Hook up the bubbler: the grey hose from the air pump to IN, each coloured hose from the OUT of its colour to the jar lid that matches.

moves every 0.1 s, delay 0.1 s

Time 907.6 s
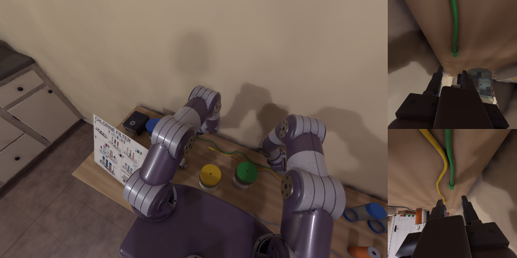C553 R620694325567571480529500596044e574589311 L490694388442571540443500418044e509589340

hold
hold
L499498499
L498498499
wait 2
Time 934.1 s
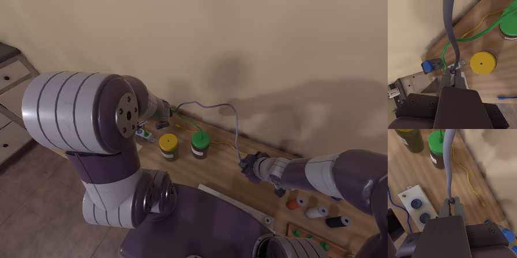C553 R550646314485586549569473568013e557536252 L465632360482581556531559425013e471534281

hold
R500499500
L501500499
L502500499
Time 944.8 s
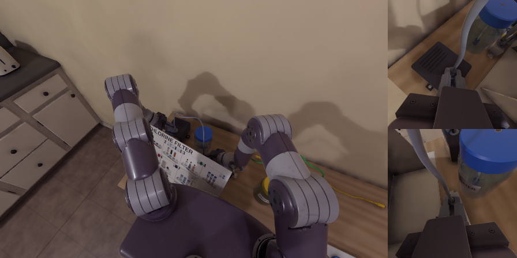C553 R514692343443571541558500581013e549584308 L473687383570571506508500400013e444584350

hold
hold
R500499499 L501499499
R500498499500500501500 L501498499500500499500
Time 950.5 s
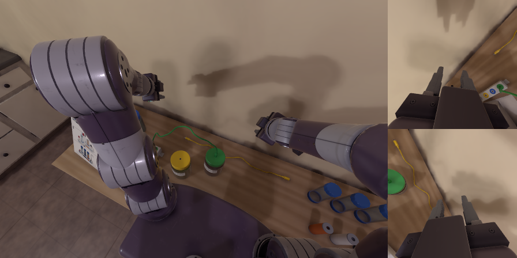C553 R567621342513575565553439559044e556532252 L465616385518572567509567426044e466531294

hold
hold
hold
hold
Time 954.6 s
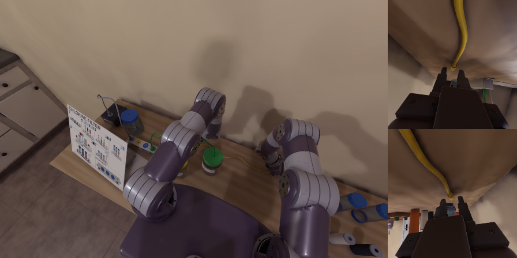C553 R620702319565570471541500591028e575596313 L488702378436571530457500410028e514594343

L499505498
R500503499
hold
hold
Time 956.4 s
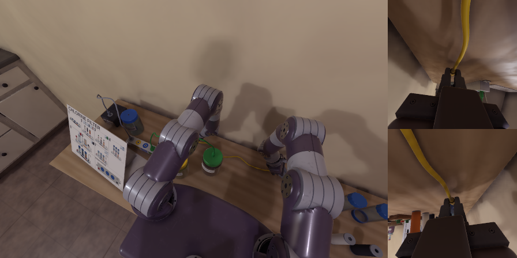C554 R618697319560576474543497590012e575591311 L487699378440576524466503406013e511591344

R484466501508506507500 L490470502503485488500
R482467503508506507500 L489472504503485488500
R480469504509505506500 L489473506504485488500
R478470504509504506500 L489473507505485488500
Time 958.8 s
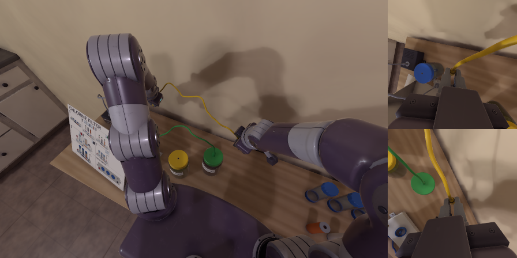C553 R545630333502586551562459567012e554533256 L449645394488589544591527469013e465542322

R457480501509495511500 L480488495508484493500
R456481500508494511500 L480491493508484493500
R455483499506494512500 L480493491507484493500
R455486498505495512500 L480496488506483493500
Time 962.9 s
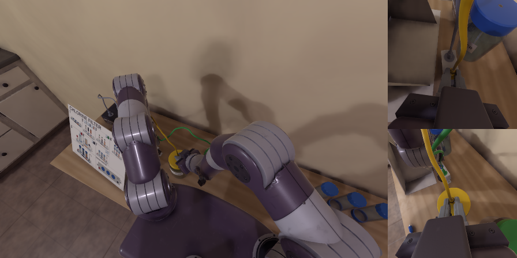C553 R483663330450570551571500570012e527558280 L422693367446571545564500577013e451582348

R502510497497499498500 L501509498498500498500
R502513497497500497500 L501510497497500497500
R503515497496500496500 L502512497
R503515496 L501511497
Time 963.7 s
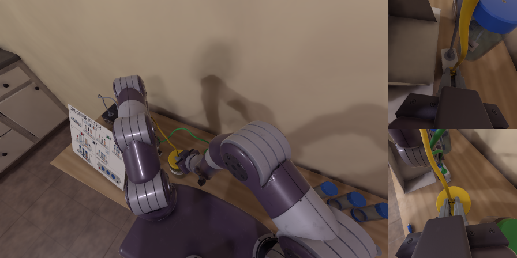C553 R483665331451571550571500571012e526559282 L421694367446571545564499577013e450584350

R501510498497500498500 L501509498
R501506499499500499500 L501506499498500499500
R500503500500500500500 L500502500500500501500
R500502500
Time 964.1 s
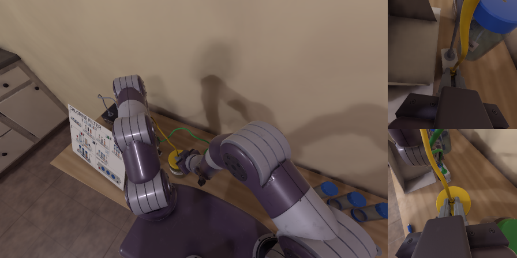C553 R483665330450571550571500571012e526559281 L421694367446571545564500577013e451584349

hold
R500502500500500500500
hold
hold
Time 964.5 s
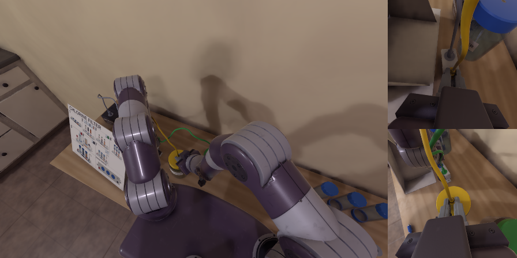C553 R483665330450571550571500570012e526559281 L421694367446571545564500577013e451584349

R500500500 L500500500500500500500
R500498500500500500500 L500498500
hold
L500498500501500501500
hold
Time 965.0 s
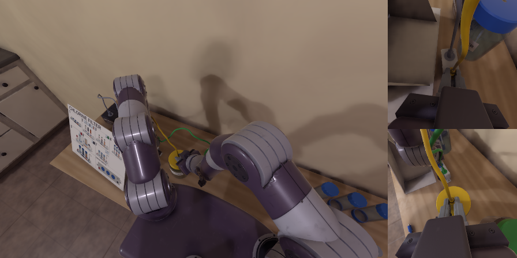C553 R484665329451571550571500570012e527559280 L422694366446571545564500577013e451583348

hold
hold
R500499500501500501516 L500498500501500501516
R500498499
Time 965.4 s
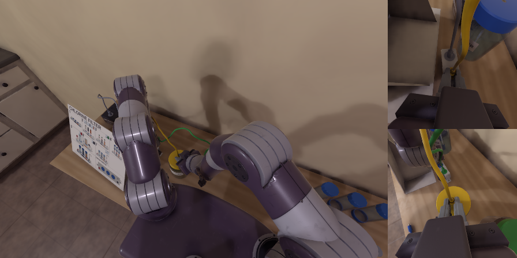C553 R484665329450571550571500570012e527559280 L422694366446571545564500577015e451584348

R501492498 L502493498500500500500
R503484497 L503484496
R504474496 L504473495
R504469495500500499516 L504465495
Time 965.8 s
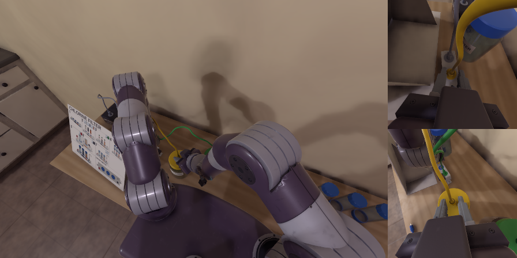C553 R484660329450570550571500570028e528557278 L423689366446571545564500577029e452580347

R503477496499499498500 L504456497
R502489497498498497500 L503449499
R503496497497498496500 L502446500
R505497497497498495500 L502446500500500500516
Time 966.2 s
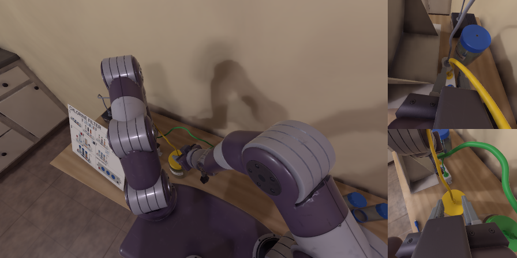C553 R485652328452573548570499572044e532549273 L424670366446571546564500577029e456562338

R509499496497497495500 L502453499498503500500e510459456
R512500495497497494500 L502460499497506499500e507467455
R516501494497497493500 L503463498495511498500e505471452
R520503492497496493500 L503461497494515497500e505473449
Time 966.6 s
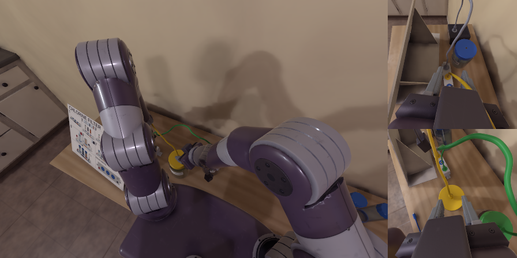C553 R489651327456579543567497575044e534547272 L425650366450573547569501572045e460544320

R526505489497495492500 L502459497494517497500e507475449
R533507486497495491500 L502454496494518497500e509478449
R541510483496495490500 L504453492495518497500e511482453
R545512480496496489500 L506456487495518497500
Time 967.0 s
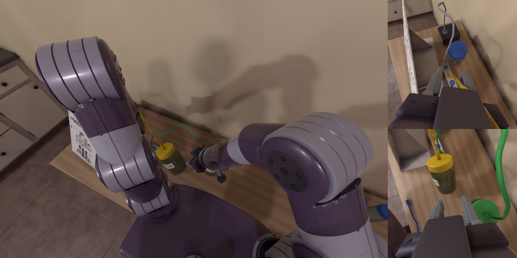C554 R502655322464586536560492579044e539544271 L426635364465579551585505552045e463534299

R544513479496497489500 L503465487494518499500
R538512483496498490500 L501473486493518501500
R523507490497499493500 L503480484493517502500
L506486481493516503500
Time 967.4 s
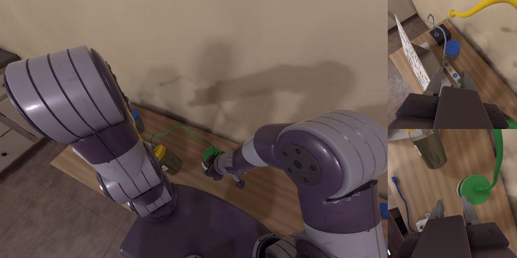C553 R518660315475592529555489583044e542543273 L426621360478582553596508527045e468530284

L509493481492515504500
L509499483492513504500
L506502489495508502500
R501500500
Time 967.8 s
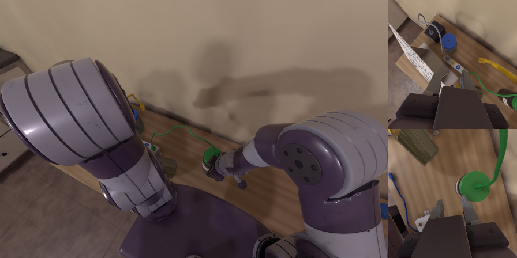C553 R519660315477593529555488583044e543543273 L430618353484586549599515505045e472530278

L501500499
hold
hold
hold
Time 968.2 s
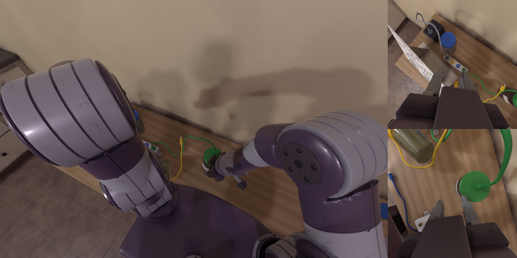C553 R519661315477593529555488583044e543543273 L430618353485586548599515504045e472530277

hold
hold
hold
hold
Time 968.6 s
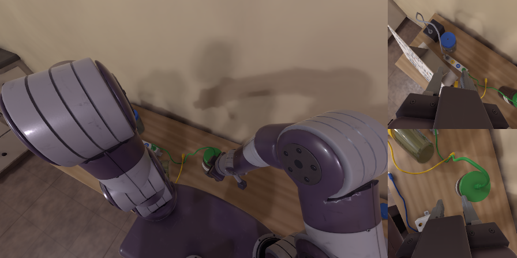C553 R519661315477593529555488583044e543543273 L430618353485586548599515505045e472530278

hold
hold
hold
hold
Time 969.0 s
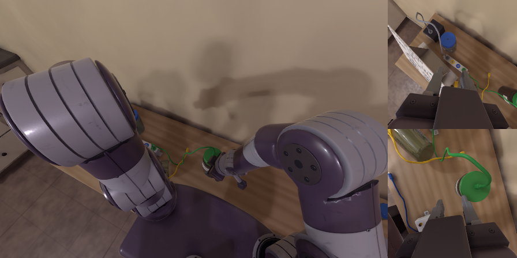C553 R519661315477593529555488583044e543543273 L430618353485586548599515505045e472530278

hold
hold
hold
hold
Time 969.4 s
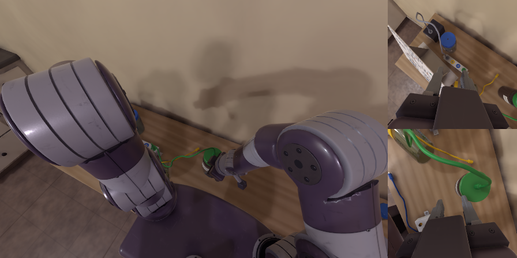C553 R519661315477593529555488583044e543543273 L430618353485586548599515505045e472530278

hold
hold
hold
hold
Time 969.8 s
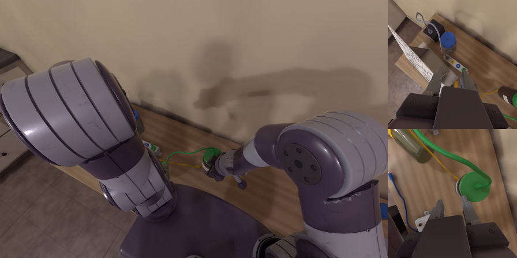C553 R519661315477593529555488583044e543543273 L430618353485586548599515505045e472530278

hold
hold
hold
R513499495 L514505500497496494500
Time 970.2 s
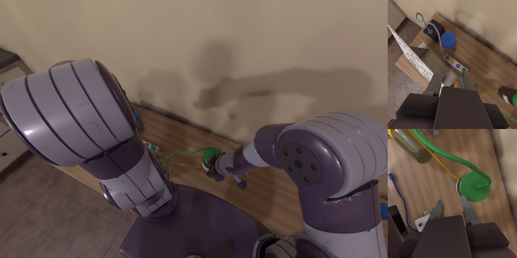C553 R519661315477593529555488583044e543543273 L430618353485586548599515505045e472530278

R525498490500500501500 L526511501493492489500
R531497488 L533516500491490487500
R532497487 L535521498490490488500
R532497486 L535522497489489490500
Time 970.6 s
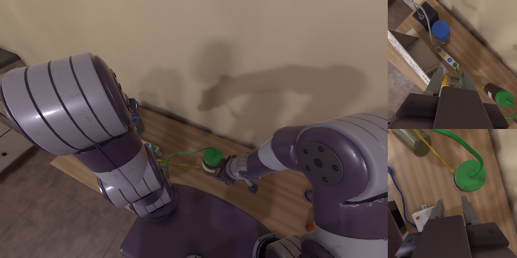C553 R529660311476593529555489583044e548542272 L440624353493593537599501515045e470530280

R532497485e519495487 L534521497488489491500
R531497483e518496483 L533518497488489492500
R530497482e516496484 L532515498487488493500
R528497482e514496485 L530511500487488495500
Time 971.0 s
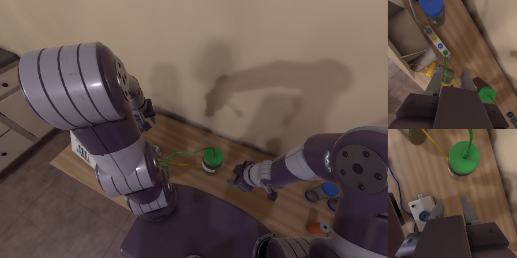C553 R542658304476593529555489583044e556539266 L454632352500598519594494532045e468530288

R526498483e513497487 L527508500487487496500
R523499485e511498490 L524507500487487497500
R519499488e509499493 L520506499488488498500
R511500493 L512503499493492499500
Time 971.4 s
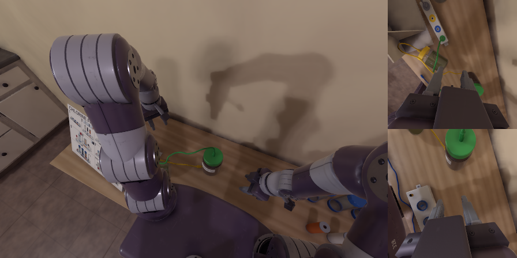C553 R553657298476593529555489583044e561538261 L465636352502600500586498551045e469532299

hold
hold
hold
hold
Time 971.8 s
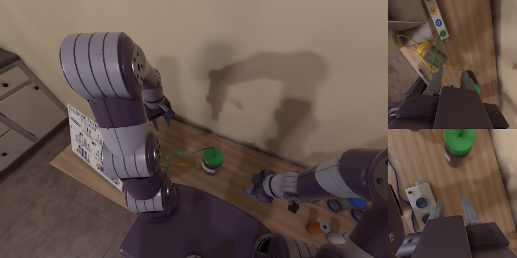C553 R554657296476593529555489583044e563538260 L467637352503600496584500555045e469533302

R487503504501496502506
R473508510502491505500
R462511513503488507500
R455512515504487509500
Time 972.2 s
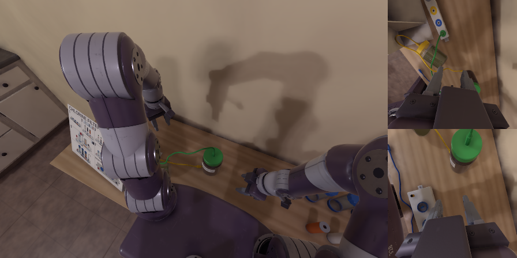C553 R547660300470591528549490587050e561540263 L467637352503600496584500555045e469533302

R451512514505486509500
R451513513505486509500
R451514512506486509500
R451514512507487508500
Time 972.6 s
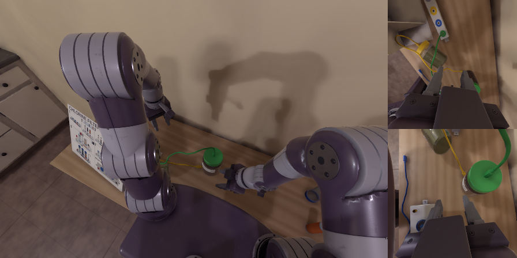C553 R526666306454585525531489594050e555549273 L467637352503600496584500555045e469533302

R452514513508490507500
R454515516509493505500
R458517520509498503500
R462518523508501501500
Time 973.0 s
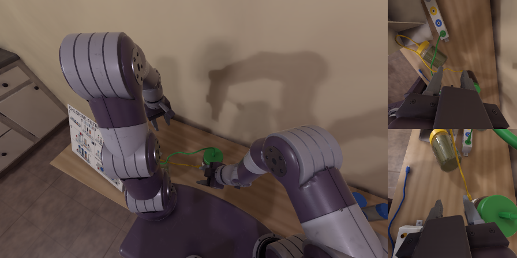C553 R506673312444578528520480596050e545559280 L467637352503600496584500555045e469533302

R469516523507504499500
R476513522506505498500
R482510518504505498500
R487508514503504499500
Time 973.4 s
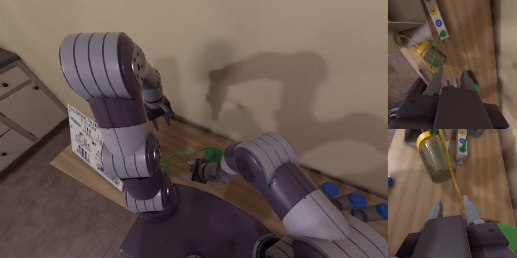C553 R493680322447576537524472593050e535569282 L467637352503600496584500555045e470533302

R493504508
hold
hold
hold
hold
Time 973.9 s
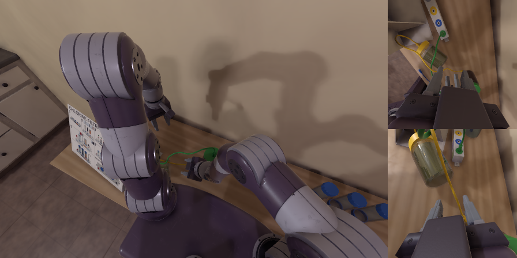C553 R490681326448576540526470592050e531572283 L467637352503600496584500555045e470533302

R495508504501500500494
R489516509
R489517510500500500494
R492513508
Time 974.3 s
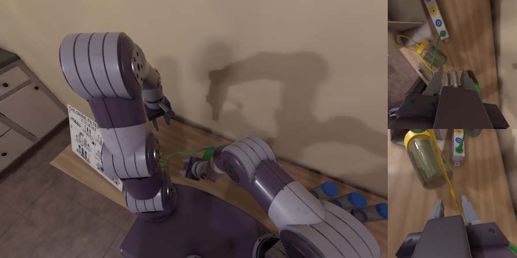C553 R487686328448575540526469591039e529576285 L467637352503600496584500555045e470533302

R496507504500500500497
R499501500
L501499498
R500499499500500500494
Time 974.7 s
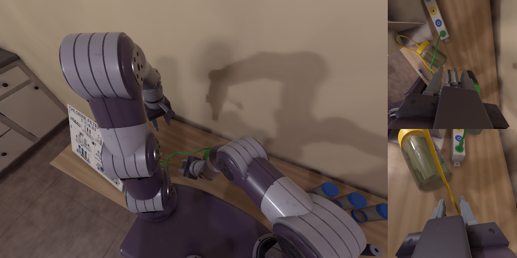C553 R485689330448576540526469591036e527580287 L467637352503600496584500555045e470533302

R500499499
R500499499500500500494
R501499499
R501499499501500500494
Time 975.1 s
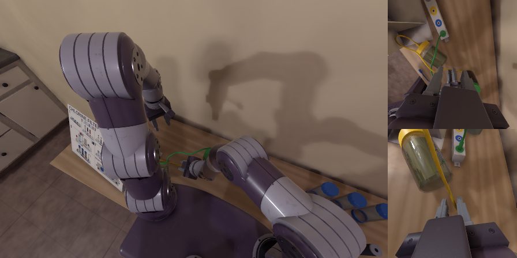C553 R485689330449576540526470592024e527580287 L467637352503600496584500555045e470533302

hold
R500499499500500500494
hold
R501500499500500500496
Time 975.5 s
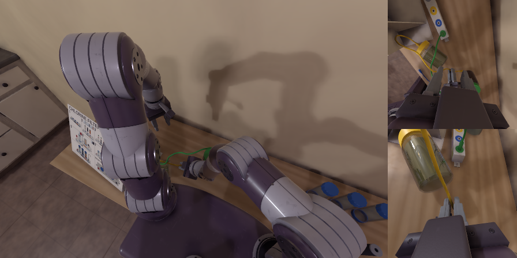C553 R485689330449576540526469591012e527580287 L467637352503600496584500555045e470533302

hold
R501499499500500500497
hold
hold
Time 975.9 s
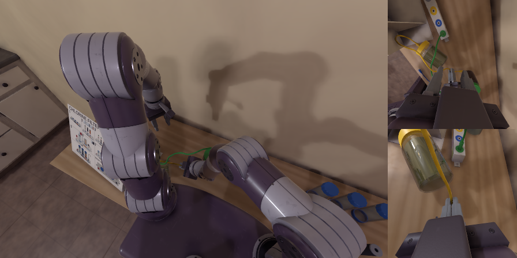C553 R485689330449576540526469591005e527580287 L467637352503600496584500555045e470533302

R501499499500500500504
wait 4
R503495493499501501500
R507491487497503502500
R511487483495504503500
